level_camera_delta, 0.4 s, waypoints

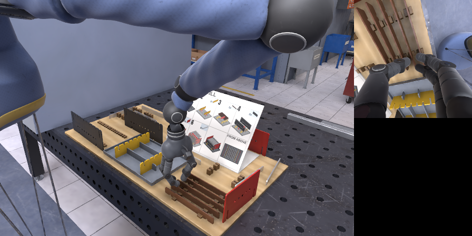R 20 629 803, 7 100 3, -91 8 -41, 11, tips 0 -18 177, 15 16 178, -15 16 178. Base. Camera 725, 1 44 90, 100 -2 0

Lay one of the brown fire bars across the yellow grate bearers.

R528516440502456498500t500501500i500500500m500500500 B500500501
